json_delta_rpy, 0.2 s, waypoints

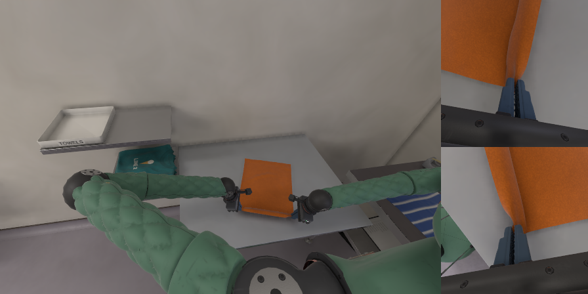R 498 -92 53, 22 19 -96, 95 -27 16, 3. L 570 168 53, 6 -38 -92, -95 27 -17, 4. Base. Camera 31 334 966, 73 -9 -67, -10 -99 2

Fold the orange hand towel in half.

{"right": {"position": {"x": 15.1, "y": -5.3, "z": 17.8}, "rotation": {"roll": 0.3, "pitch": 0.7, "yaw": 0.0}}, "left": {"position": {"x": 14.8, "y": -4.3, "z": 17.6}, "rotation": {"roll": 0.3, "pitch": 0.7, "yaw": 0.0}, "grip": 0.03}, "base": {"forward": 0.0, "left": -0.1, "turn_left": 0.0}}
